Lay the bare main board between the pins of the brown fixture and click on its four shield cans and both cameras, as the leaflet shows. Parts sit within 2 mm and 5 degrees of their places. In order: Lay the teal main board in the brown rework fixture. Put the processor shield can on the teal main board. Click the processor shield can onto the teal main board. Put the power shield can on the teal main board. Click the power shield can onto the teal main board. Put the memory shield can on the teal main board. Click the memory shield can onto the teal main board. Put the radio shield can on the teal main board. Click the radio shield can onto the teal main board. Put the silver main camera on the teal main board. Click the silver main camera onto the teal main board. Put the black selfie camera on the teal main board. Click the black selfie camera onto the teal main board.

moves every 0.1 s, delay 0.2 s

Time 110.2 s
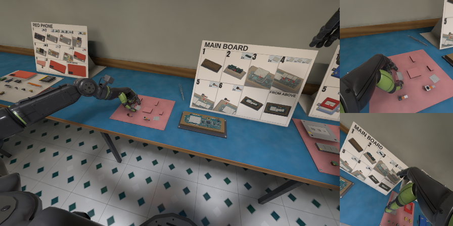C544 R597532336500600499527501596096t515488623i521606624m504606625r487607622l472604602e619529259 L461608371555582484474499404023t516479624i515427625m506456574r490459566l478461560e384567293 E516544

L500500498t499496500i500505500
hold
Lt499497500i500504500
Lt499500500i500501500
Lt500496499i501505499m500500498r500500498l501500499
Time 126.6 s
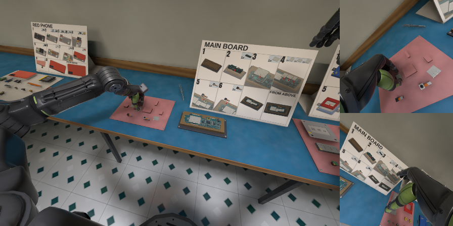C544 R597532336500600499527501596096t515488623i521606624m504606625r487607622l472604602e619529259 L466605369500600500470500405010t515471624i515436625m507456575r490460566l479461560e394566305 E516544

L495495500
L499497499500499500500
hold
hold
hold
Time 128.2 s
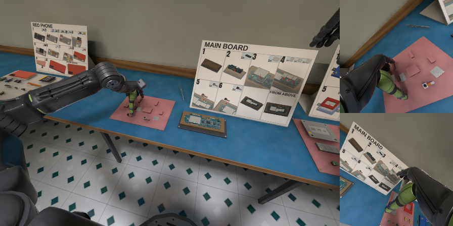C544 R597532336500600499527501596096t515488623i521606624m504606625r487607622l472604602e619529259 L464602369500600500473500404071t515512623i515394624m507456575r490460566l479461560e393565304 E516544

L500510500t500488491i500512496
L500506499t501487484i500511490
L500502499t501490486i501513483
Lt501488492i501510487
Lt501492497i501510493
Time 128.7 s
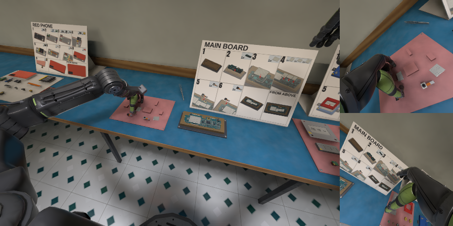C544 R597532336500600499527501596096t515488623i521606624m504606625r487607622l472604602e619529259 L464608370500600500473500404038t516489615i515414621m507456575r490460566l479461560e393566304 E516544

Lt500499499i500502498
Lt500493497i501508497m500500497r500500498l500500498
Lt500499500i500503500m499500500r499500500l500501500
Li500502501m500500501r500500501
Lt500499500i500504500m500500501r500500501l501500500
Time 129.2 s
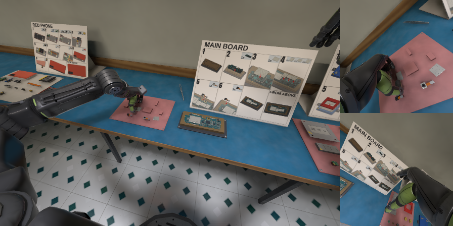C544 R597532336500600499527501596096t515488623i521606624m504606625r487607622l472604602e619529259 L464608370500600500473500404021t516478606i517428607m507456574r490460565l479461559e393567304 E516544

L500500499t500501500i500499500l500499500
L500503499t500501500i500499500
L500507498
L500508498
L500507499
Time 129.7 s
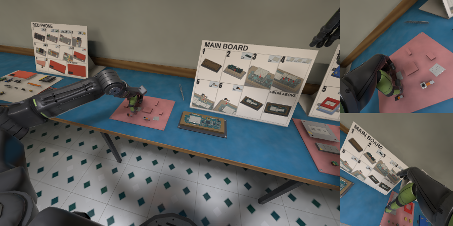C544 R597532336500600499527501596096t515488623i521606624m504606625r487607622l472604602e619529259 L464609370500600500473500404018t516476606i517430607m506456574r490460566l479461559e393567304 E516544

L500505499
L500503499
L500501499
L500501499
Li500499501
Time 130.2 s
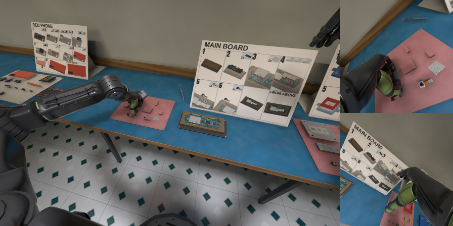C544 R597532336500600499527501596096t515488623i521606624m504606625r487607622l472604602e619529259 L464613369500600500473500404019t516477606i517430607m506456574r490460566l478461560e393568303 E516544

Lt501499500
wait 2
Lt500495500i500504501
hold
Li500504500
Lt500501500i500500501
L500500498t500500499i500502499m500500499r500500499l500500499
